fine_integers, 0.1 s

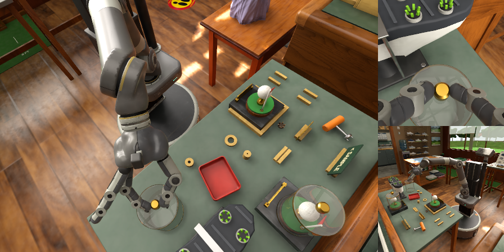R 648 -405 1012, 57 -46 -68, -60 -80 4, 18, tips 0 -20 176, 30 121 160, 0 21 178, -30 121 160. Base. Camera 787 -382 1501, -37 31 -88, 74 66 -8
64845,-40456,101240,25137,-8160,10736,1767,0,-2038,17553,3034,12145,15992,0,2059,17757,-3034,12087,16042,0,0,0

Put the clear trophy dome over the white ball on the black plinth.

64766,-40503,100999,25153,-8155,10650,23,0,662,16153,3034,11445,16592,0,-1941,15557,-3034,11387,16542,-4,-2,0
